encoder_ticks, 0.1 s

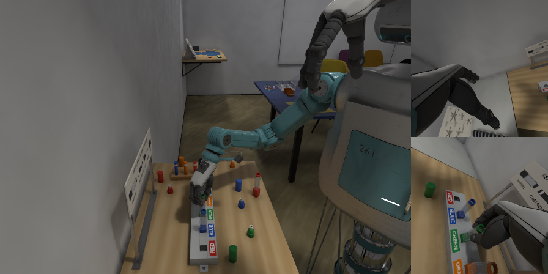R joints 11 37 2 107 43 -72 -6, 476 -352 894, 2 1 -100, 97 26 2, 12, tips 15 31 124, 24 59 126, 8 59 126. L joints 123 7 -60 75 72 -115 61, 472 28 1383, 0 0 -100, -100 0 0, 96, tips 15 12 123, 21 -106 124, 4 -106 125. Torso joints 349. Base. Camera 834 252 1465, -48 -77 -43, -85 53 -1
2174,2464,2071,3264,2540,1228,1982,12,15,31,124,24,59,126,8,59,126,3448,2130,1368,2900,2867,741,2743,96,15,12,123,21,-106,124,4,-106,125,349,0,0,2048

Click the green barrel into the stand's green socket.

2177,2466,2069,3263,2542,1224,1984,0,16,40,121,23,54,124,7,54,124,3447,2131,1368,2901,2867,741,2744,96,15,12,123,21,-106,124,4,-106,125,350,0,0,2048
